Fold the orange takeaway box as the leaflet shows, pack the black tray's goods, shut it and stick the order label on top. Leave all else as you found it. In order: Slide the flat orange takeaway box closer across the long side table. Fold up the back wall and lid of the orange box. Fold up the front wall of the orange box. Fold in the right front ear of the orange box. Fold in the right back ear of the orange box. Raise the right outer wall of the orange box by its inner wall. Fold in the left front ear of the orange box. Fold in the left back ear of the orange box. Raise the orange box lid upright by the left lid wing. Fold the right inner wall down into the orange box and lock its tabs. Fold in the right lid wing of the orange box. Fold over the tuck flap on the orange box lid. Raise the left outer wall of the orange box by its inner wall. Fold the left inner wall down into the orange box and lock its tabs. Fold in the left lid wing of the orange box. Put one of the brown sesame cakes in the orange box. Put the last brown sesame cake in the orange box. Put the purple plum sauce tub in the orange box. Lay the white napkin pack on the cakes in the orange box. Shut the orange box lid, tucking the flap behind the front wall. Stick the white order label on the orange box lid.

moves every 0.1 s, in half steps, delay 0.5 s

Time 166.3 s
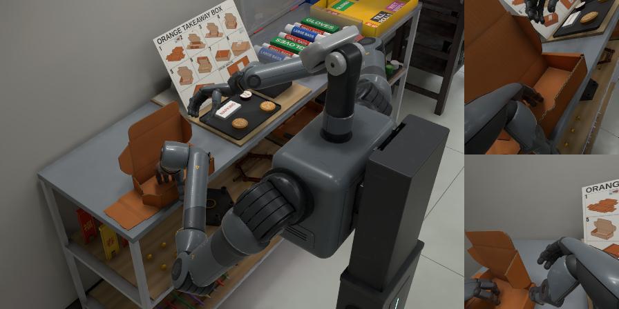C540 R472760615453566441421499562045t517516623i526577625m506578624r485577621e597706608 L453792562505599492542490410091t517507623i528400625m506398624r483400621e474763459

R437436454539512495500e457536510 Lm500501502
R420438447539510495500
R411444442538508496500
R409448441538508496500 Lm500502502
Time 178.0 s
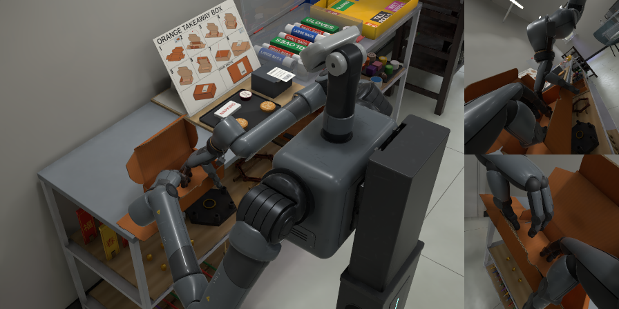C540 R473792567509599496404510527089t517494624i528600624m506599624r483600622e573728604 L457783549513585551479553418025t516474624i525433624m506433624r486432621e484766429

Rm500515499 L476464462
L482458464497502500500
L473466457494504501500
Rm500516499 L453488439489506502500
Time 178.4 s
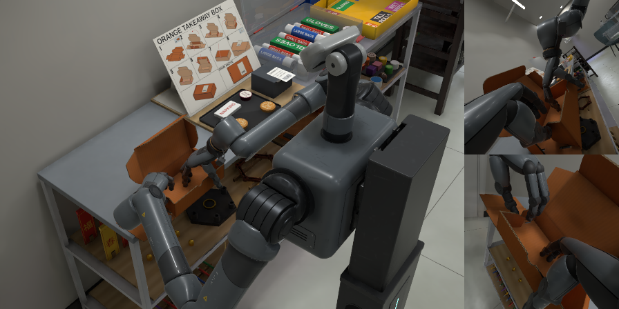C540 R473792567509599496404510527090t517494624i528600624m506599624r483600622e573728604 L448782544513585551479553418025t517474624i525433624m506433624r486432621e481764428

L439510426483506502500
L433518419482508504500
L446516436486508502500
L472510471
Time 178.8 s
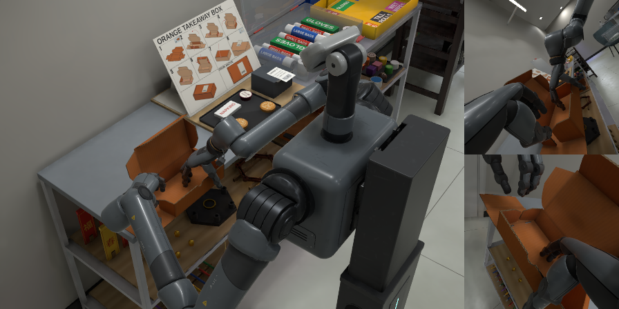C540 R473792567509599496404510527090t517494624i528600624m506599624r483600622e573728604 L443773535513586550477552417025t517474624i525433624m506433624r486432621e480761422

L491506496497500500500
hold
L496504505
L493514502504506498500t500506500i501494500m500495500r500495500
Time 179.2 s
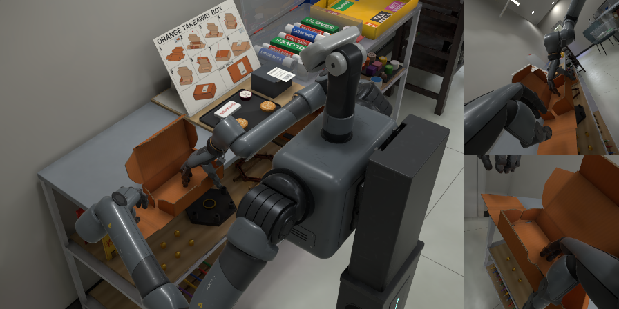C540 R473792567509599496404510527090t517494624i528600624m506601624r483600622e573728604 L431774518513591540472542414025t517474624i525433624m506433624r486433621e475755417

Rm500513500 L488534499511514496500t500511500i501489500m500489500r499489500
L485554493515518494500t500512500i501488500m500488500r499488500
L484570491514518491500
L491574496510514493500
